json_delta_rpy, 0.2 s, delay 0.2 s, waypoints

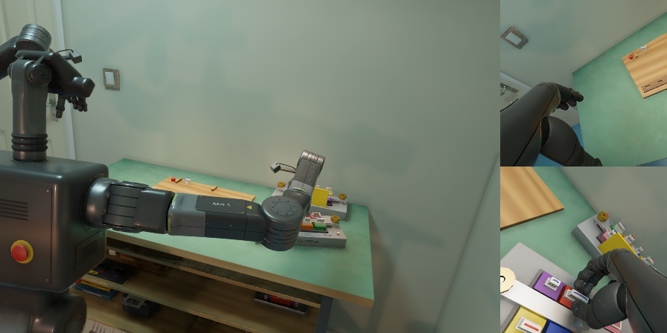R 495 -588 85, -3 0 -100, 99 15 -3, 16, tips 15 31 124, 24 62 126, 6 62 125, -10 41 61, -21 40 55. L 386 124 361, 0 0 -100, -100 0 0, 96, tips 15 12 123, 21 -106 124, 4 -106 125, -13 -107 122, -28 -104 102. Base. Camera -558 -544 598, 93 10 -34, 14 -99 9

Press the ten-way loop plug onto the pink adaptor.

{"right": {"position": {"x": 14.4, "y": 29.3, "z": 27.6}, "rotation": {"roll": 0.1, "pitch": -0.7, "yaw": 0.0}, "grip": 0.22, "thumb": {"thumb_x": 0.0, "thumb_y": -3.1, "thumb_z": 0.0}, "index": {"index_x": 0.0, "index_y": 2.8, "index_z": 0.0}, "middle": {"middle_x": 0.0, "middle_y": 3.7, "middle_z": 0.9}, "ring": {"ring_x": 0.0, "ring_y": 0.2, "ring_z": 3.1}, "little": {"little_x": 0.0, "little_y": -0.2, "little_z": 2.9}}, "left": {"position": {"x": -0.2, "y": -0.4, "z": 0.1}, "rotation": {"roll": -0.2, "pitch": -0.2, "yaw": 0.1}}, "base": {"forward": 0.2, "left": 0.4, "turn_left": 0.0}}
